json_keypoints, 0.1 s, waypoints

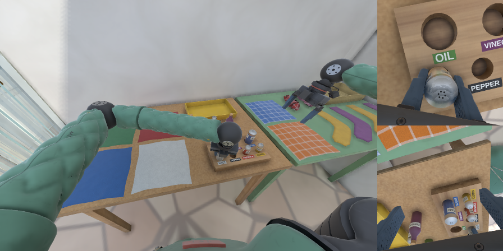R 522 -638 213, 2 29 -96, -100 5 0, 110. L 466 -256 62, 23 -12 -97, -43 -90 1, 35. Base. Head -12 42. Camera 141 -26 591, 72 -15 -68, -21 -98 0
{"right": {"points": [520.1, -672.8, 327.9, 587.0, -641.3, 213.2, 457.2, -634.2, 213.1]}, "left": {"points": [438.3, -241.7, 177.9, 454.2, -280.6, 62.1, 477.9, -230.6, 61.8]}, "base": [0.0, 0.0, 0.000], "head": [-0.210, 0.734]}

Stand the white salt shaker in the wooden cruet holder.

{"right": {"points": [520.2, -672.7, 327.9, 587.1, -641.2, 213.2, 457.3, -634.0, 213.1]}, "left": {"points": [438.3, -242.4, 172.8, 455.2, -278.6, 56.9, 476.8, -233.2, 56.8]}, "base": [0.0, -0.6, -0.001], "head": [-0.215, 0.733]}
